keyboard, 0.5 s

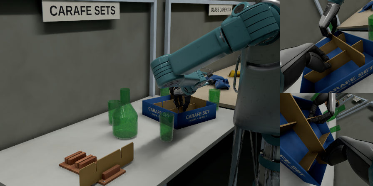R 185 422 1555, -25 93 25, -78 -4 -62, 0, tips 16 40 123, 20 52 124, 4 52 124. L 200 445 1398, 13 96 25, 59 13 -80, 0, tips 15 -40 123, 21 -52 125, 4 -52 125. Base. Camera 506, 0 26 97, 100 -1 0

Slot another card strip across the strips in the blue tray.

R> f5 w1
